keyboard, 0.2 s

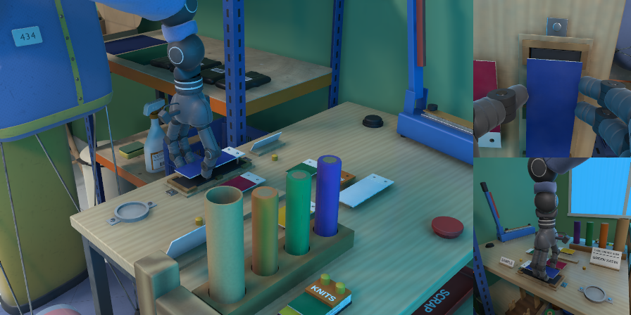R -106 557 1103, 2 100 1, -69 1 73, 51, tips 0 -37 176, 15 37 178, -15 36 178. Camera 603, -1 44 90, 100 2 0

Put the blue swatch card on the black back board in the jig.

> f4 x15
